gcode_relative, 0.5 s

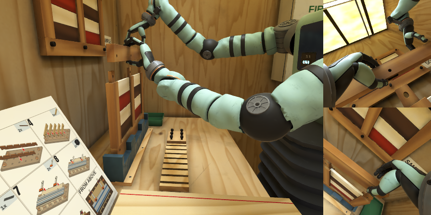R 639 -281 396, -1 16 -99, 100 3 0, 36, tips 12 14 105, 18 63 106, 3 63 105. L 625 -100 368, 88 -47 1, 1 0 -100, 39, tips 13 -13 105, 18 -64 105, 4 -64 105. Base. Camera 451 593 353, 9 -97 -24, -100 -9 -1

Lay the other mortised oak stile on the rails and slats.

T1 G91 G1 X-0.2 Y1.9 Z-14.6 A0.2 B0.2 C0.5 S26.1
T1 M100 (thumb) 0.9 8.2 0.4
T1 M100 (index) 0.0 -5.9 0.0
T1 M100 (middle) 0.0 -6.9 1.0
T2 G91 G1 X0.0 Y0.0 Z0.0 A0.0 B0.0 C0.0 S23.9
